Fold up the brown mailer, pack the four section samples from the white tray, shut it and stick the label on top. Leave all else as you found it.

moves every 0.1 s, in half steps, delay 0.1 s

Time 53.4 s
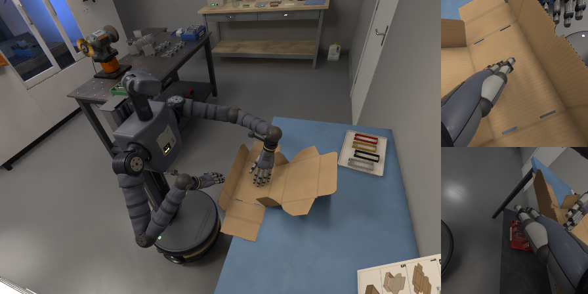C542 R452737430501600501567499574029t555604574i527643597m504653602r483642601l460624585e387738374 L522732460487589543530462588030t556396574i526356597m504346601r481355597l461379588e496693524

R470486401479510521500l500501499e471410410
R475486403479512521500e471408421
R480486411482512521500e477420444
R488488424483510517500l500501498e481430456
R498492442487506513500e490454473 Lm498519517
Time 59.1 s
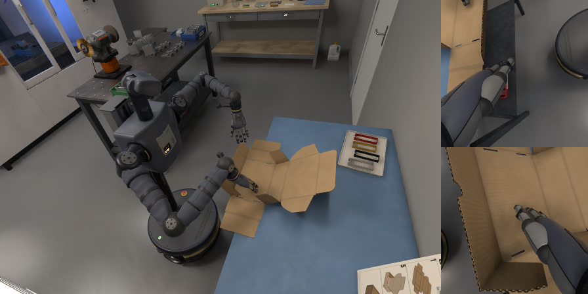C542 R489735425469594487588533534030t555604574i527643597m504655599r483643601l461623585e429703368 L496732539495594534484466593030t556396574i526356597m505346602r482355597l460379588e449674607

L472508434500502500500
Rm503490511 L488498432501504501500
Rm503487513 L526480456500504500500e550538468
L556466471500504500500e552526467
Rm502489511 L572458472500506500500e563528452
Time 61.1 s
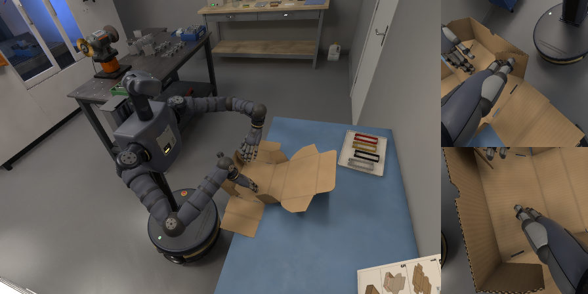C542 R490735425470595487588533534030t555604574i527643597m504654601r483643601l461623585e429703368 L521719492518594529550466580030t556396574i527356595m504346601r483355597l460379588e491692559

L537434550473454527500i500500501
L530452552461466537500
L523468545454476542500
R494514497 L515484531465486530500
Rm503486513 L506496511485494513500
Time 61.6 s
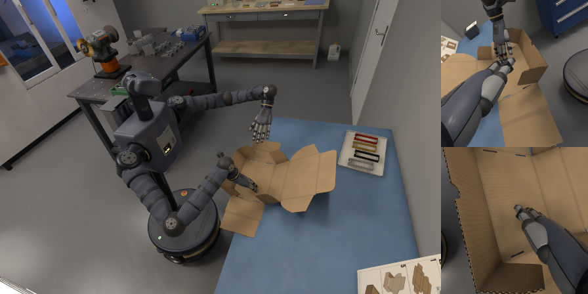C542 R490735426470594487588533534029t555604574i527643597m504653602r483643601l461623585e429703368 L527707503482598498527507596030t556396574i527356596m504346601r483355597l460379588e487692568

Rm503486513
hold
hold
hold
Rm502486514
L499502499
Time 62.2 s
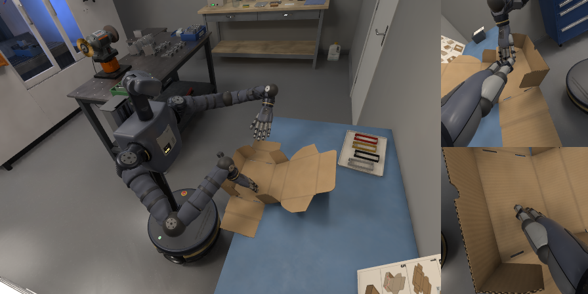C542 R490735425470595487588533534029t555604574i527643597m505653602r483643601l461623585e429703368 L527707503481598496526509596030t556396574i527356596m504346601r483355597l460379588e487692569

hold
hold
R500516494m502487513
R507516493
R513516490
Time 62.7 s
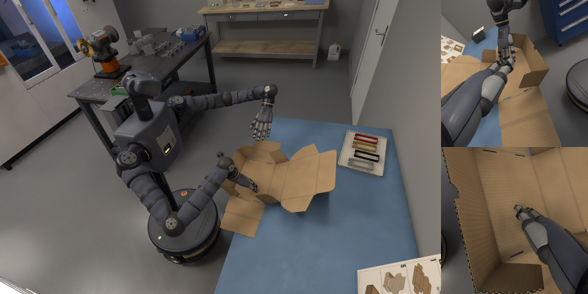C542 R491735425470595488588532534029t555604574i527643597m506652603r483643601l461623585e430703368 L526707503481598496526509596030t556396574i527356596m504346601r483355597l460379588e487692569

R517516488m499488511
R517518488m498491508
R515520490m497493506
R514518491m495495504
R511512494m493496504
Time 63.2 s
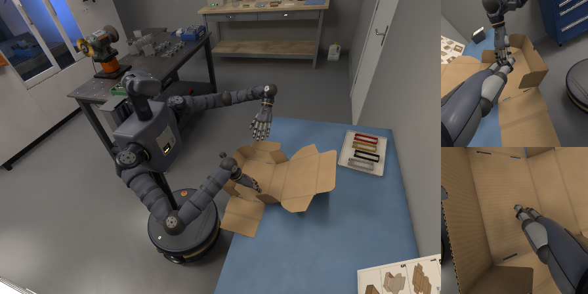C542 R494734424471595488588531536025t555604574i527643597m513646609r483643601l461623585e431702369 L526707503481598496526509596030t556396574i527356596m504346601r483355597l460379588e487692569

R508504497m492498502
R507494498m491499501
R504476499496502510500m491500499
R501462499m491501499
R500468500m497506495
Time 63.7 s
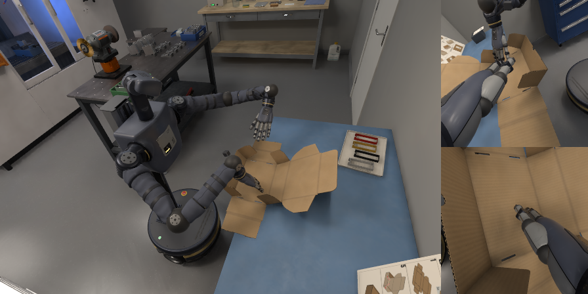C542 R496731424467593487587536535025t555604574i527643597m504644611r483643601l461623585e434700370 L527707503481598496526509596030t556396574i527356596m504346601r483355597l460379588e487692569

Rm501506494
Rm504506494
Rm503504496
hold
hold
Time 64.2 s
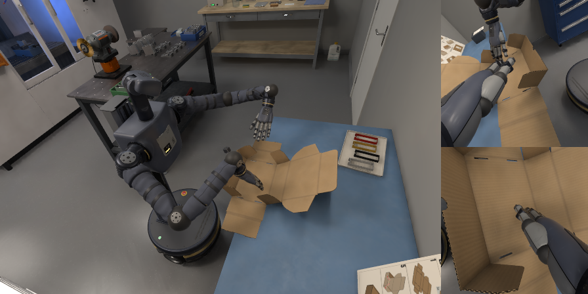C542 R496727424465593486586537534029t555604574i527643597m504653602r483643601l461623585e435698371 L527707503481598496526509596030t556396574i527356596m504346601r483355597l460379588e487692569

R497500500
R496498501
Re499492496
hold
hold
hold
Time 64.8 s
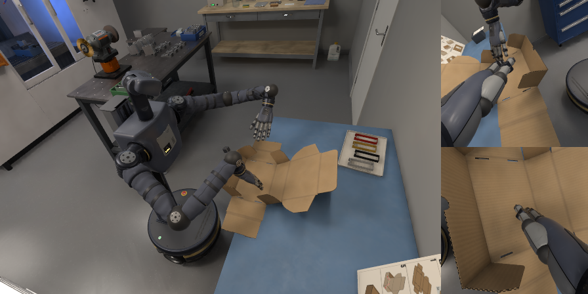C542 R495727424465593486586537534029t555604574i527643597m504653602r483643601l461623585e435697370 L527707503481598496526509596030t556396574i527356596m504346601r483355597l460379588e487692569

hold
R496500501 L496500501 B502500500
R489500503 L489500503 B505500500
R486500506 L485500504 B508500500
R483502506 L483500506 B510500500
R479502507 L480500509 B511500500
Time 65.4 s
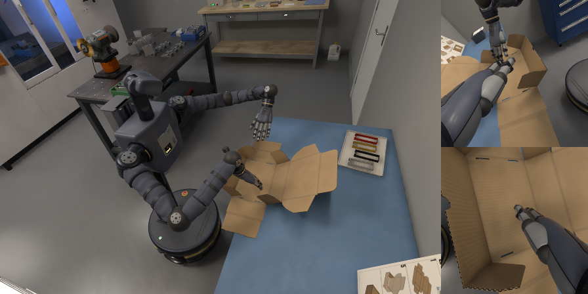C542 R495727424465593486586537534029t555604574i527643597m504653602r483643601l461623585e436697369 L526707503481598496526509596030t556396574i527356596m504346601r483355597l460379588e488693570

R475500509 L475500509 B513500500
R473498510 L472500509 B514500500
R473500510 L475500509 B515500501
R472502509 L473500510 B515500501
R473500507 L473500510 B514500500
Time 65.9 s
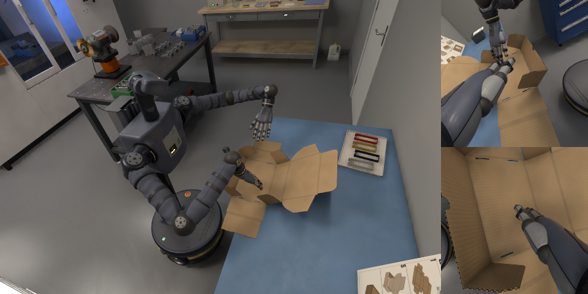C542 R495727424466593486586537534029t555604574i527643597m504653602r483643601l461623585e442699364 L527707503481598497526508596030t556396574i527356596m504346601r483355597l460379588e491694574

R475498509 L475500509 B513500500
R477498509 L476500507 B512500500
R480500506 L480500506 B511500500
R485502504 L486500506 B509500500
R489500503 L490498504 B506500500
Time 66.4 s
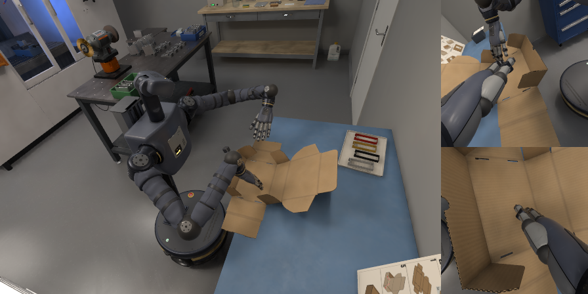C542 R496727424465593486586537534029t555604574i527643597m504653602r483643601l461623585e446700361 L527707503481598497526508596030t556396574i527356596m504346601r483355597l460379588e494694576

R493500504 L492498503
hold
hold
hold
R501500499
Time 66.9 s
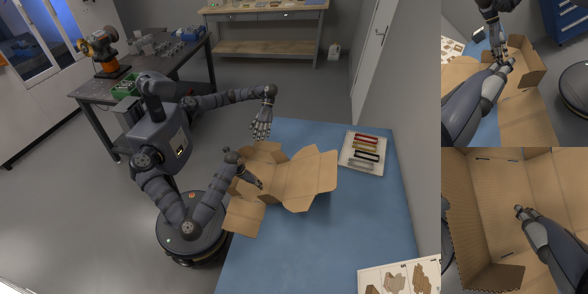C542 R495727424465593486586537534029t555604574i527643597m504653602r483643601l461623585e447700361 L526707503481598496526509596030t556396574i527356596m504346601r483355597l460379588e494693577

hold
L500500500
hold
hold
R502508533506492491500 L523504494490490510500
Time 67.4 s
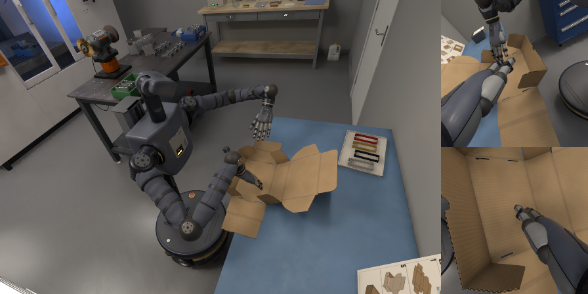C542 R496727424465593486586537534029t555604574i527643597m504653602r483643601l461623585e447700361 L527707503481598496526509596030t556396574i527356596m504346601r483355597l460379588e494694577

R504514565508482483500 L546510487479480521500
R505520586510478479500 L558516481472474529500
R510522590512476476500 L556516468469472534500
R507518576511480480500 L541510426468472550500
R506514554508486486500 L527506384468476564500
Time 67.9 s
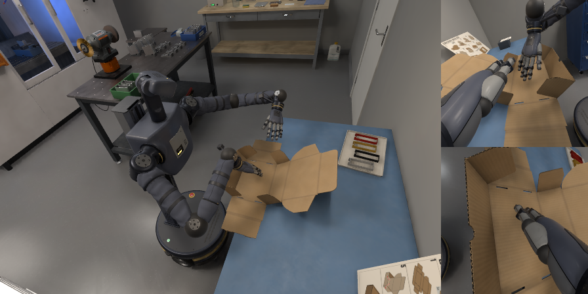C542 R498732445485598490583518553029t555604574i527643597m504653602r483643601l461623585e451707369 L539709492456583465496537593030t556396574i527356596m504346601r483355597l460379588e497702568

R505516527 L515510373474480564500
R502522507503498497500 L506518385480486555500e513542432
R500528500 L495538431488492533500
R497536497 L490558473
R491540494 L487560496
